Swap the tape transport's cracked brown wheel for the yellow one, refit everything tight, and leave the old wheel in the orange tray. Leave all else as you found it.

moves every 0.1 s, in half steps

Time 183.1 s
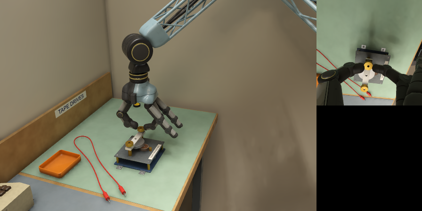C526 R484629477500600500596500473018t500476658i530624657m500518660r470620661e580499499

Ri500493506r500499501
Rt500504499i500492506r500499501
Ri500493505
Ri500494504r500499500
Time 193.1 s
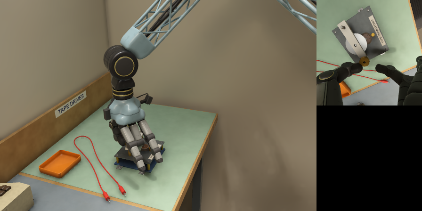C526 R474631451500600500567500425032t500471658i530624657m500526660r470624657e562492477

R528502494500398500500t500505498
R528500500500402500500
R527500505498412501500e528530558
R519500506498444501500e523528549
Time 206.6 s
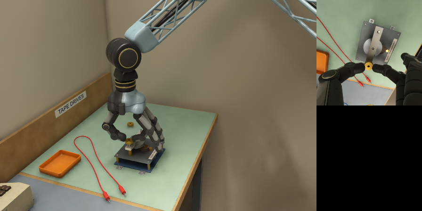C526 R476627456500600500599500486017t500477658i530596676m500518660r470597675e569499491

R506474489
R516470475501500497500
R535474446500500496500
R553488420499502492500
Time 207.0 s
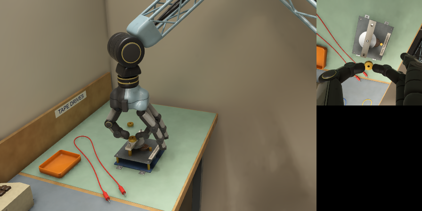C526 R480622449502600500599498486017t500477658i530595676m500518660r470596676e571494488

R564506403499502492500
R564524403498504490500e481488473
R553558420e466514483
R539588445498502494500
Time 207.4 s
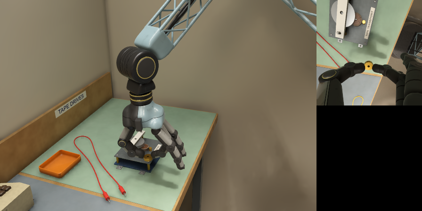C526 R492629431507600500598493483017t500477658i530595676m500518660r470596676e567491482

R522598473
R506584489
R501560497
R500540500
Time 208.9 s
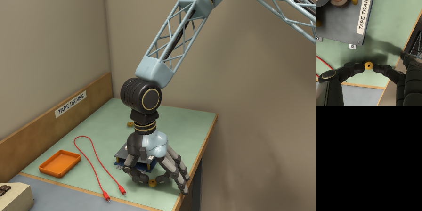C526 R494646429508600499598492484019t500476658i530595676m500519660r470596676e558501482

R500484500t500497500i500511494m500504500r500511494
R501464502500502500500t500499500i500519489r500519489
R500432504i500522486r500520488
R496408512500502500500i500519487r500518488e546454504
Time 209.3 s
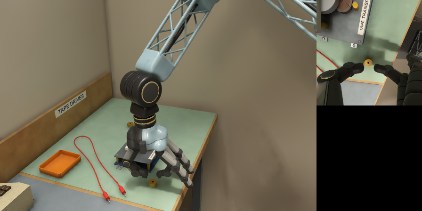C526 R494640429508600499598492483024t500475658i530611667m500522661r470611667e561497481

R483400541501506502500i500513491r500512491e558456512
R473412575501512504500i500507495r500508494
R463442604500516506500i500504497r500504496
R458472619500518506500
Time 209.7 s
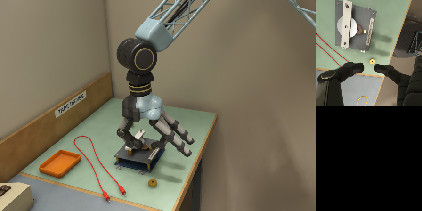C526 R489622442505600499597495477025t500475658i530624658m500522661r470623658e572489484

R454500627500518506500
R456514620502518506500r500501499
R468536585502514506500
R482554549e486534520
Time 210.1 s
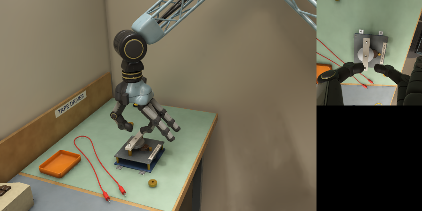C526 R480624464501600499594499465025t500475658i530625657m500522661r470624657e575495491

R494556517503502503500e484530515
R498540505e486520508
R501520497e492508501
Re497502497
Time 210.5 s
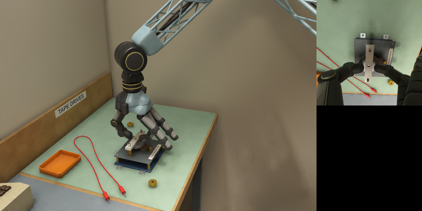C526 R480633467500600500593500464025t500475658i530625657m500522661r470625657e572499493

hold
hold
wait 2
Rt500502500m500498500
Rt500505500m500494500
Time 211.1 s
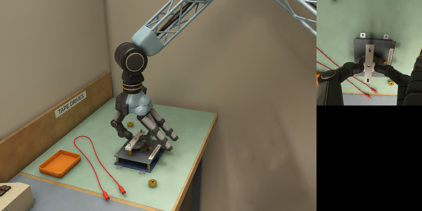C526 R480633467500600500593500464023t500475658i530625657m500522661r470625657e572499493

hold
Rt500505500m500494500
Rm500494500
Rt500503500m500494500
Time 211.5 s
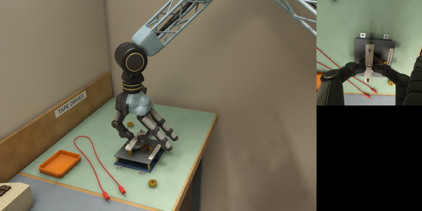C526 R480633467500600500593500464013t500480659i530625657m500516661r470625657e572499493

Rt500500499m500497498
Rt500502497i500498502m500495496r500496504
Ri500496504r500495505
Rt500505498i500494505m500493497r500493506
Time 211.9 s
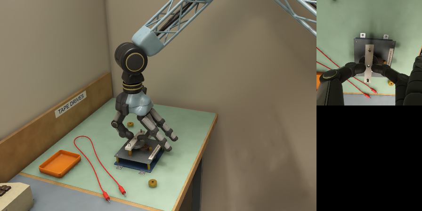C526 R480633467500600500593500464013t500479658i530622659m500515660r470622660e572499493

Rt500505498i500494505r500493506
Rt500506498i500494505m500492497
Rt500506497i500493506m500491496r500494505
hold
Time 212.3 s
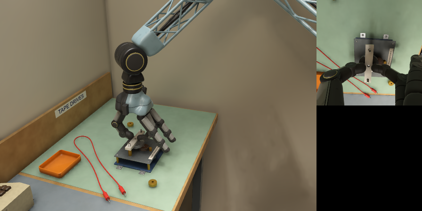C526 R480633467500600500593500464012t500480658i530615665m500515660r470615666e572499493

Rt500507497m500489495
Rt500507496i500497502r500497502
Rt500508496i500496502m500488494r500497502
R500500500500498500500i500496503r500497502
Ri500494504r500496502
Ri500493504r500496503
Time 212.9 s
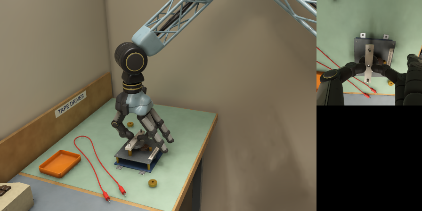C526 R480633467500600500594500465012t500480658i530609670m500515661r470609669e572499493

Ri500498501r500496503
Ri500499500r500495503
R500498500i500497501r500501500
R500492500
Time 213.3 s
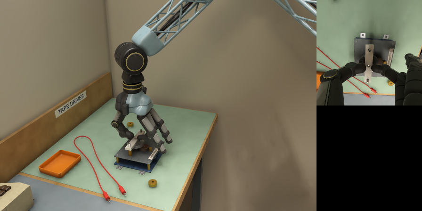C526 R480633467500600500594500465012t500480658i530604672m500515661r470604673e572499493

R500484500i500495503r500500499
R500478500i500495502r500497501
R500474500r500495502
R501474502r500494503
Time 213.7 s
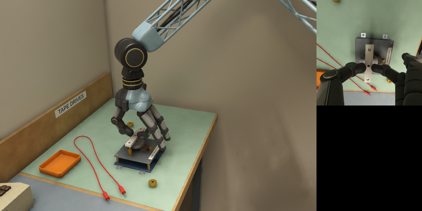C526 R480629467500600500594500465012t500480658i530597675m500515661r470603672e573497492

R504470509499502498500i500497501r500493503
R506464521499506498500
R514466548499514498500r500495502
R528478584499526496500
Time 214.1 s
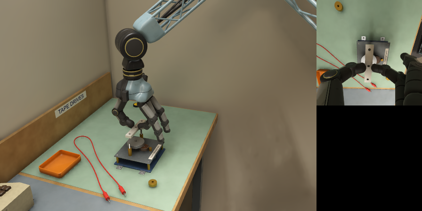C526 R481622471500600500592500461012t500480658i530595676m500515661r470596675e577494493

R540492615496534495500
R544500631495538493500e549512544
R544506633495538493500
R545516629495538493500
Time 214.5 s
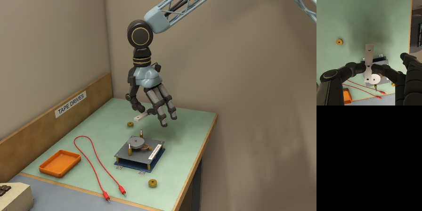C526 R489621495504600497579495439012t500480658i530594676m500515661r470595676e587495500

R540540615496536495500
R534574596499530496500
R522598564499520498500
R511602530e484562530
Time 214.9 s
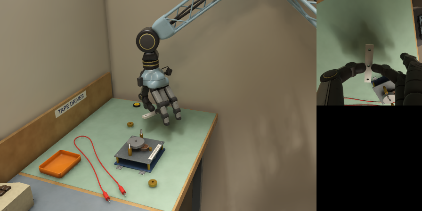C526 R496634515506600493565491425012t500480658i530594676m500515661r470595676e589504508

R503584507
R499560498
R499532498
hold
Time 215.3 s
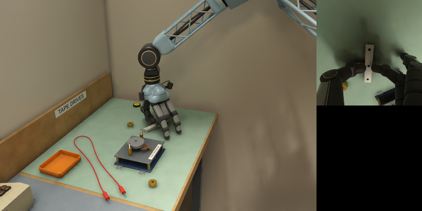C526 R496647516506600493564491424012t500480658i530594676m500515661r470595676e586512511

R499502498
hold
hold
Rt500506497m500491495
Rt500502499m500497499
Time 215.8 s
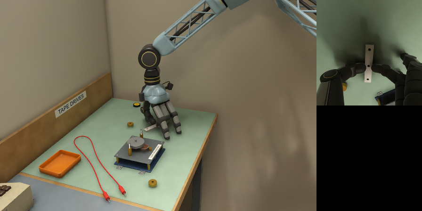C526 R496648516506600493564491424012t500480658i530594676m500515661r470595676e586512511

Rt500499500m500501500
hold
Rt500498500
R500498500t500498500m500502500
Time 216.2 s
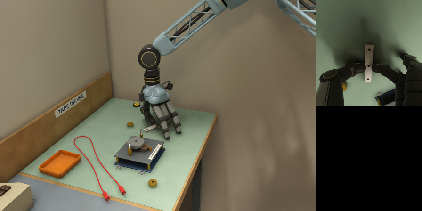C526 R496648516506600493564491424014t500479658i530594676m500516661r470595676e586512511

R500484500t500496500m500504500
R500462500t500494500i500510495m500508500r500510495
R499428498t500491500i500517491m500510500r500517491
R496404489500504500500t500489501i500517491m500511499r500517491
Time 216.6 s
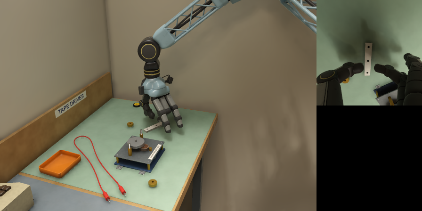C526 R496638516505600493564491424029t500472658i530606671m500524661r470606671e588508509

R485396461502510499500t500489501i500516490m500511499r500516490
R474408426503518501500t500488506i500514489m500512504r500514489e499434453
R464438394505524502500t500488511i500512491m500512510r500512491e481440445
R459466376505528502500m500510511
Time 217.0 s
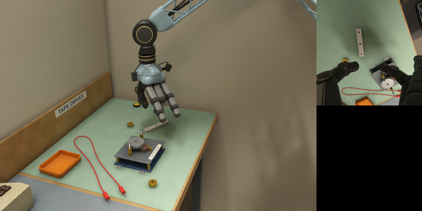C526 R491622500503600495554494416057t500459666i530622659m500539667r470622659e588495500

R455488370505530502500t500496506i500504497r500504497
R454498368505530502500i500501499r500501499
R458512373505530502500
R460526383505528502500
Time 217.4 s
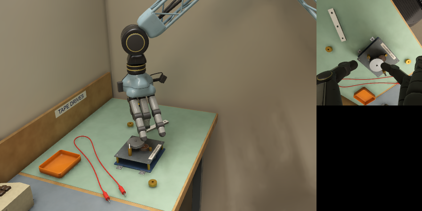C526 R482623474501600499534499406063t500456670i530624657m500542672r470624657e577487486

R472548421503518501500
R488564464501508502500t500500499
R500560494e474532510
R503544501e485524512
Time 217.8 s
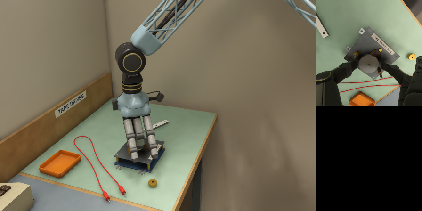C526 R479634466500600500529500404063t500456670i530624657m500542672r470624657e567491481

R500520500e494512507
Re497506503
hold
hold
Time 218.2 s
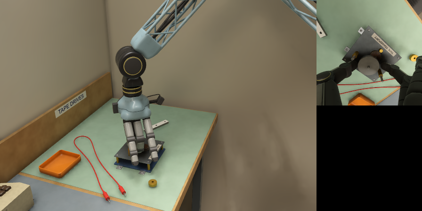C526 R479636466500600500529500404063t500456669i530624657m500542672r470624657e566493482

Rt500503495m500496495
R501500502t500505492m500495492
Rt500504495m500499500
Rt500506501i500497502m500491501r500497503
Rt500513500i500493506m500480498r500493506
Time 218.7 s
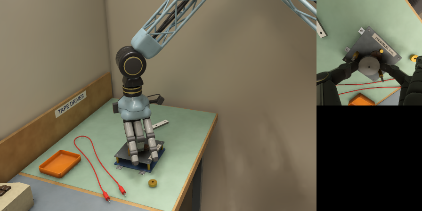C526 R479636467500600500529500404055t500460664i530624658m500539669r470624657e566493482

Rt500520497i500493506m500467489
Rt500522494i500492506m500467487r500492506
R500500500500498500500t500521491i500492506m500469486r500492506
Ri500492506m500470487r500492506
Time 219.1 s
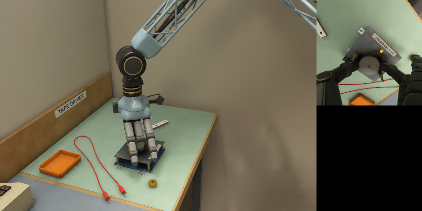C526 R479636467500600500529500404050t500462667i530614665m500535669r470615665e567493482

Rt500520491i500492505m500471487r500492505
Rt500519492i500492505r500492505
Ri500492505m500472488r500492505
Rt500518493i500492505m500473489r500492505
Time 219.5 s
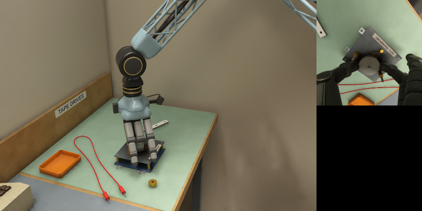C526 R479636467500600499530500405050t500462666i530605671m500535669r470606671e566493483

R500494500t500517493i500492504r500493504
R500486500i500495502m500474490
R500476500i500497501
R500470500t500516494i500496501m500475490r500498501
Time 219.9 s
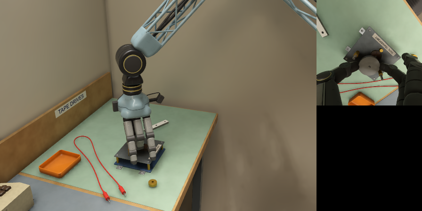C526 R479634467500600500530500405050t500462665i530598675m500536669r470599675e567492482

R500468500
R499466498
R505460502
R515454507500496500500
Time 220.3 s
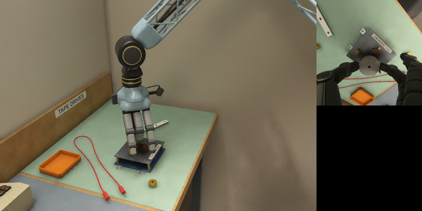C526 R479627467500600500530500405051t500462665i530594676m500536669r470598675e570488481

R543458522500486500500
R577472539500474500500t500515495m500476491r500499500
R609490555499466498500
R622502563499462498500r500499500e597474540
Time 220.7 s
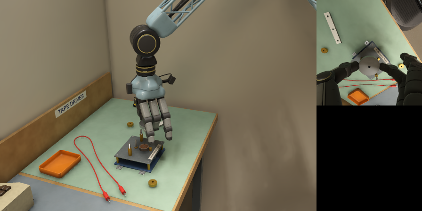C526 R493621474500600500544500410051t500462665i530594676m500536669r470597676e583481484

R616526558500462500500r500498501e585490543
R602558549500468500500
R573586534499478498500
R537594518499488498500
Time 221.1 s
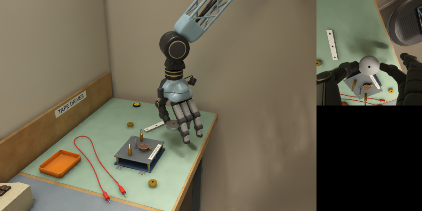C526 R513632484500600500563500422051t500462665i530594676m500536669r470595676e595482492

R513582506
R503558501
R502532499
R500512500
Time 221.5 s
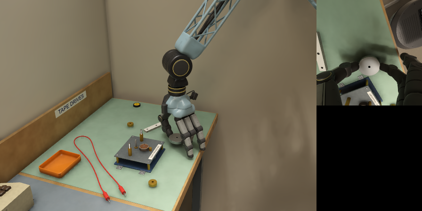C526 R515645485500600500565500424051t500462665i530594676m500536669r470595676e590489496

hold
hold
hold
Rt500511496m500482494
Rt500504499m500494499
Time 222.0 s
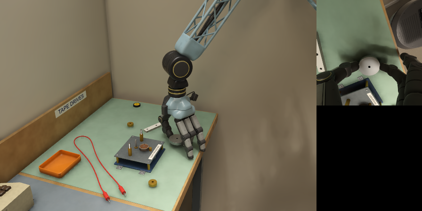C526 R515645485500600500564500423051t500462665i530594676m500536669r470595676e589489496

Rt500500501m500500501
R500500500500498500500t500499502m500500502
Rt500500501m500500502
R502498499t500500502m500500503
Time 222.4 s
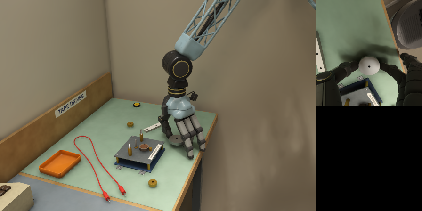C526 R515645485500600500565500424055t500460667i530594676m500538671r470595676e589489496

R502486499t500500502i500504498r500504498
R500468500500502500500t500500502
R497442499
R492420497500508500500t500499501i500506497m500501499r500506497
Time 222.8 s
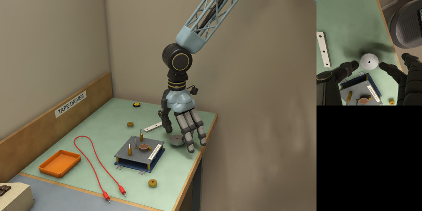C526 R515637485500600500564500423056t500459669i530597674m500538673r470598675e592485494

R476408481500526500500t500498500i500513493m500502498r500515491e523454464
R453412467500550500500t500498500i500520488m500503499r500516490e498456449
R430438452500570500500t500498499m500503499r500516489e460470440
R418466441502584499500i500511492r500513490e432484438
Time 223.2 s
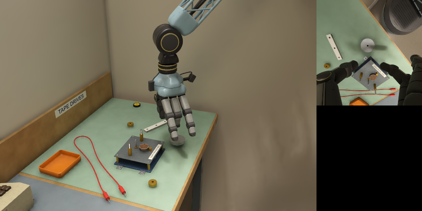C526 R505622477500600500532500405061t500457669i530616663m500541672r470616664e593476485

R414490437501590497500i500508494r500510492e419496439
R414498438500590500500t500499500i500506495
R426500447500576500500i500505496r500504497
R444500459501558502500
